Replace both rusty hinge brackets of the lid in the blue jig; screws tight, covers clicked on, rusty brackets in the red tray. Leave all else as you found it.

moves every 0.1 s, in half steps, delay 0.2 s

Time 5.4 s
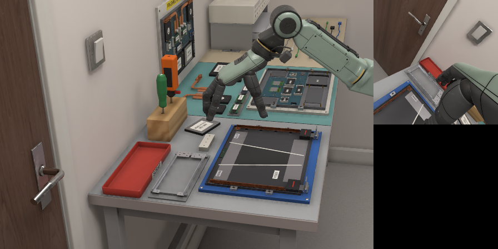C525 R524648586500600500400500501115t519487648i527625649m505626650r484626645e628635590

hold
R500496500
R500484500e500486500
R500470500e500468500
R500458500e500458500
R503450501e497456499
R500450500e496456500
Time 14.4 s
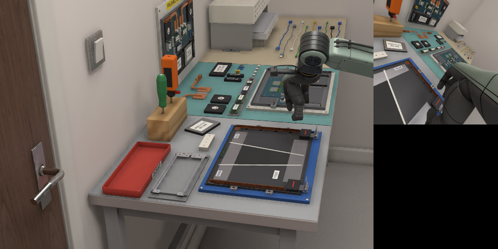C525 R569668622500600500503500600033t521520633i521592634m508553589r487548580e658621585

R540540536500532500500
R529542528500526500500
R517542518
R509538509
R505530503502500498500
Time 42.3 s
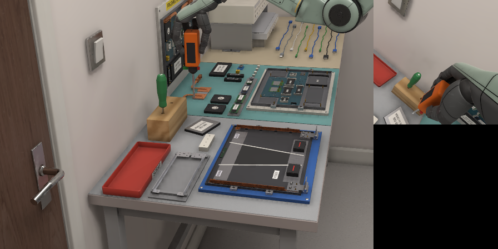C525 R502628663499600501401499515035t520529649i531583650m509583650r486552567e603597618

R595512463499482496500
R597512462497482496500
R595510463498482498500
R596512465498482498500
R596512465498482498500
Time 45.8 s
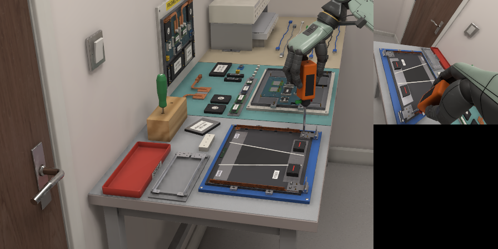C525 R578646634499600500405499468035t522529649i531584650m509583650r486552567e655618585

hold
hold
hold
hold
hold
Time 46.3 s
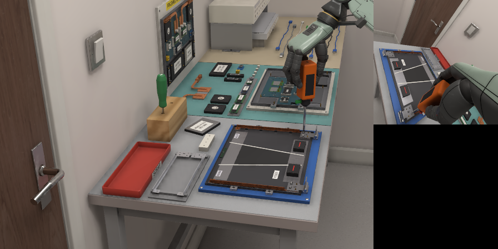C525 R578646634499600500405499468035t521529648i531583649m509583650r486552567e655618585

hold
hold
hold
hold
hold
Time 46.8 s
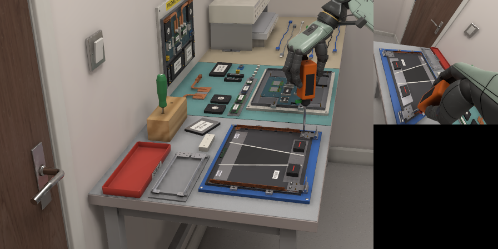C525 R578646634499600500405499468035t521529648i531583649m509582650r486552567e655618585

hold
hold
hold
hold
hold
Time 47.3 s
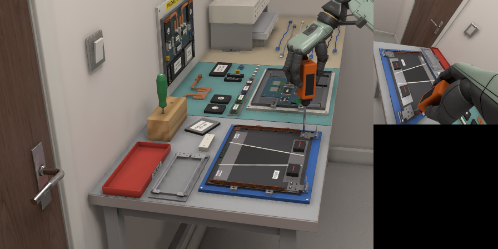C525 R578646634499600500405499468035t521529648i531583649m509582650r486552567e655618585

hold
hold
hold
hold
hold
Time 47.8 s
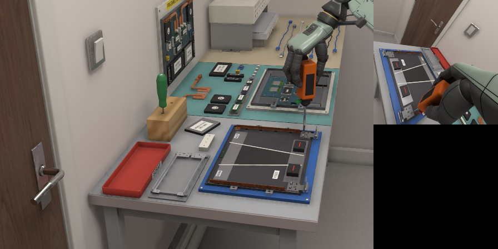C525 R578646634499600500405499468035t521529648i531583649m509582650r486552567e655618585

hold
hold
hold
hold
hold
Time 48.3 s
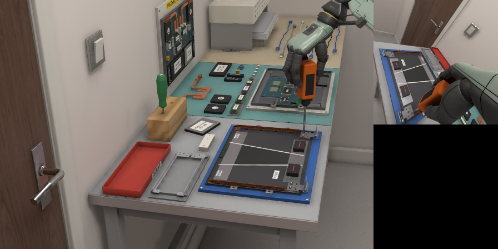C525 R578646634499600500405499468035t521529648i531583649m509582650r486552567e655618585

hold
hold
R502512500
R502506500
R502502500
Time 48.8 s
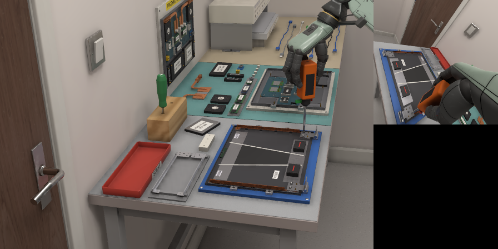C525 R578646634499600500405499468035t521529648i531583649m509582650r486552567e655618585

R500500498
R502498498
hold
hold
hold
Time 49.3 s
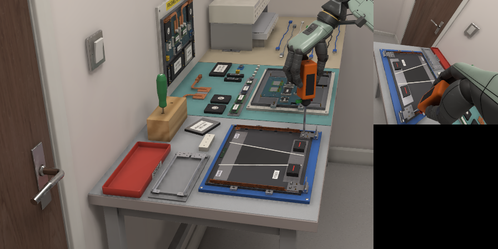C525 R578645634499600499405499468035t521529648i531583649m509582650r486552567e655618585

R500496500
R500492500
R500488500
R500486498
R496486488
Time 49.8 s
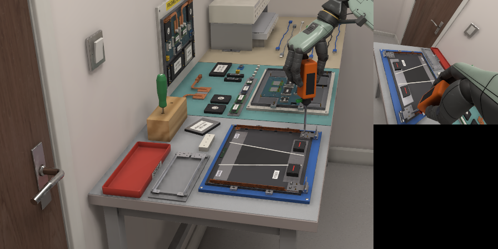C525 R578644634499600499405499468035t521529648i531583649m509582650r486552567e655618586

R493488479
R494494477
R497498480
R498498488
hold
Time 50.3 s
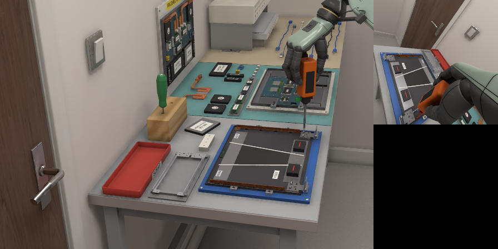C525 R577642630500600500405500468035t521529648i531583649m509582650r486552567e656618584

hold
hold
R498506502
R498512500500500502500
R498512500
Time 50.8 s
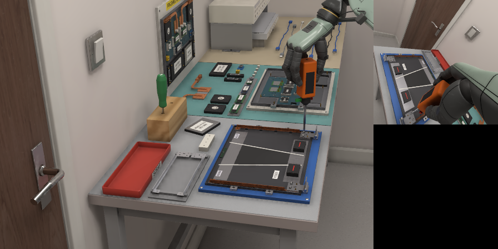C525 R577643629499600500405499468035t521529648i531583649m509582650r486552567e656618584

R500510500
R500510500
R500512500
R500512500
R502514500
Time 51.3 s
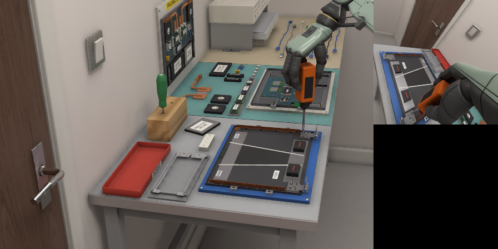C525 R576646629499600500405499468035t521529648i531583649m509582650r486552567e657618583

hold
R500514498
hold
hold
hold
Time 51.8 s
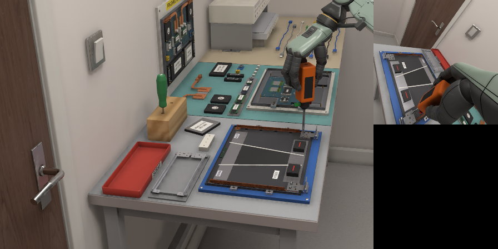C525 R576646629498600500405498468035t521529648i531583649m509583650r486552567e657618583

hold
hold
hold
hold
R502516500
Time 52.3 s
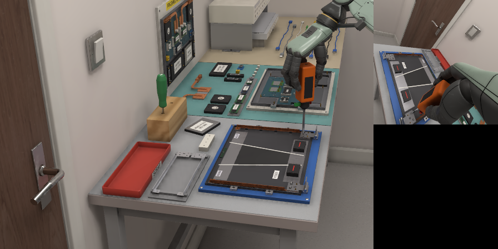C525 R576646629498600500405498468035t521529648i531583649m509583650r486552567e657618583

hold
hold
hold
hold
hold
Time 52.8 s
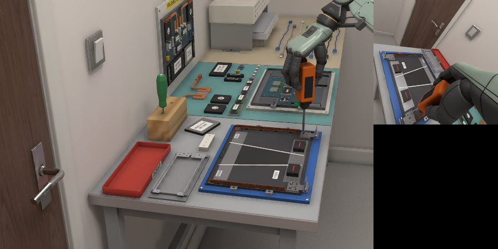C525 R576646630498600500405498468035t521529648i531583649m509583650r486552567e657618583

hold
hold
hold
hold
hold
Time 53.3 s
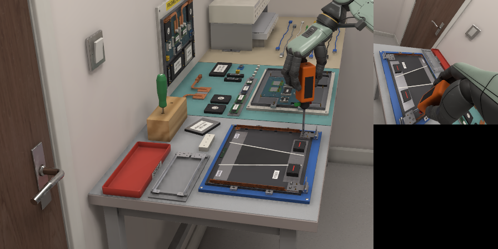C525 R576646630498600500405498468035t521529648i531583649m509583650r486552567e657618583

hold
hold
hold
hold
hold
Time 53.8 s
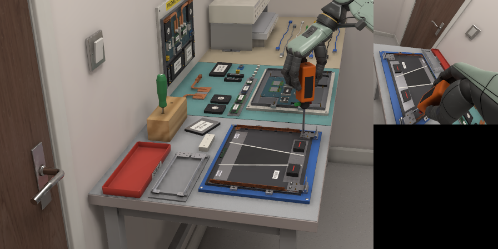C525 R576646630498600500405498468035t521529648i531583649m509583650r486552567e657618583

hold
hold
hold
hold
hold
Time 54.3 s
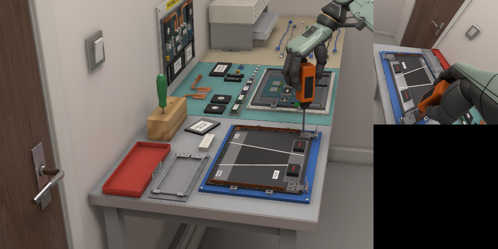C525 R576646630498600500405498468035t521529648i531583649m509583650r486552567e657618583

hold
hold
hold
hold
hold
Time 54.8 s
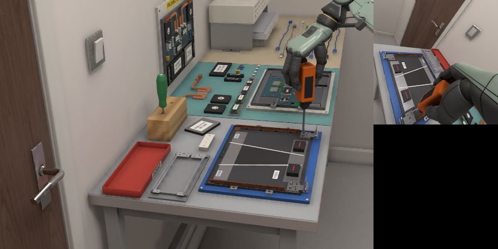C525 R576646630498600500405498468035t521529648i531583649m509583650r486552567e657618583

R500512498
R502508498
R502504500
R500500500
hold
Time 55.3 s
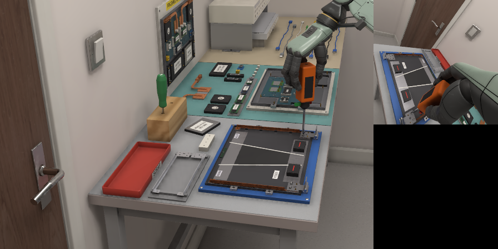C525 R576646629499600500405499468035t521529648i531583649m509583650r486552567e657618583

hold
hold
hold
R500498500
R500494500
